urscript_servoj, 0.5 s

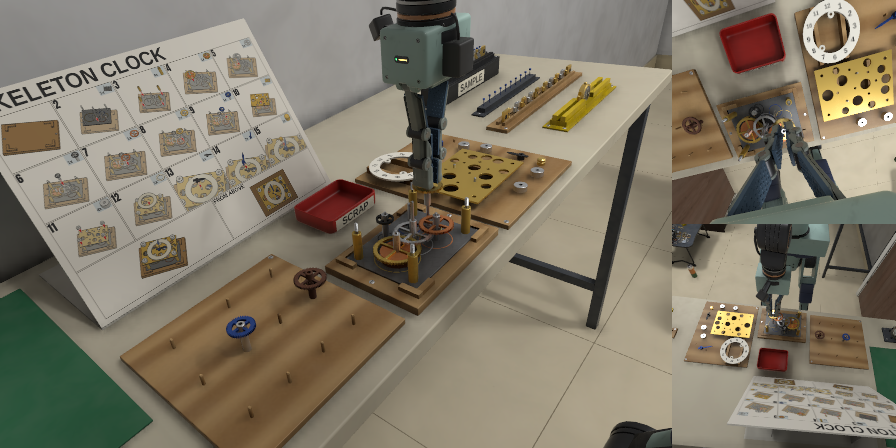R joints 6 23 0 118 0 39 -6, 448 -45 97, 0 0 -100, -1 -100 0, 8. Torso joints 343. Base. Camera 130 451 396, 60 -60 -53, -75 -65 -11
servoj([0.1075, 0.4050, -0.0008, 2.0546, 0.0033, 0.6824, -0.1031])
rq_move(241)
set_torso([0.343])
set_base([0.000, 0.000, 0.0000])

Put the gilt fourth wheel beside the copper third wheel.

servoj([0.1059, 0.4761, -0.0006, 2.0692, 0.0038, 0.5962, -0.1017])
rq_move(246)
